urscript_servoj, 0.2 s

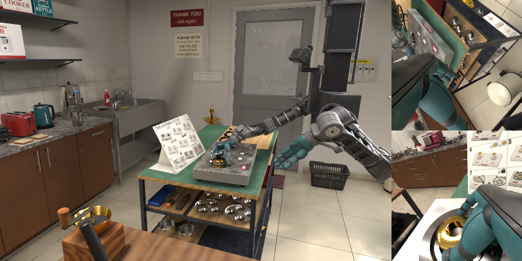R joints 57 -1 -68 72 22 -45 98, 617 238 964, 8 76 -64, 99 -10 0, 46, tips 14 6 125, 14 90 125, 7 45 63, -10 43 55. L joints 143 123 -105 103 -80 95 56, 346 642 1105, 71 29 -64, -3 92 38, 96, tips 15 12 123, 21 -106 124, 4 -106 125, -13 -107 122. Torso joints 338. Base. Camera 521 1617 1496, 16 -95 -26, -99 -16 0
servoj([1.0031, -0.0238, -1.1830, 1.2484, 0.3917, -0.7930, 1.7027]) # right
rq_move(133) # right
set_thumb([0.014, 0.006, 0.125]) # right
set_index([0.014, 0.090, 0.125]) # right
set_middle([0.007, 0.045, 0.063]) # right
set_ring([-0.010, 0.043, 0.055]) # right
servoj([2.4904, 2.1387, -1.8309, 1.7942, -1.3955, 1.6614, 0.9843]) # left
rq_move(0) # left
set_thumb([0.015, 0.012, 0.123]) # left
set_index([0.021, -0.106, 0.124]) # left
set_middle([0.004, -0.106, 0.125]) # left
set_ring([-0.013, -0.107, 0.122]) # left
set_torso([0.338])
set_base([0.000, 0.000, 0.0000])

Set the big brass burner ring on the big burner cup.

servoj([1.0035, -0.0219, -1.1824, 1.2509, 0.3928, -0.7944, 1.7016]) # right
rq_move(116) # right
set_thumb([0.015, 0.000, 0.125]) # right
set_index([0.014, 0.094, 0.126]) # right
set_middle([0.007, 0.044, 0.065]) # right
set_ring([-0.010, 0.042, 0.058]) # right
set_base([0.000, 0.000, -0.0001])
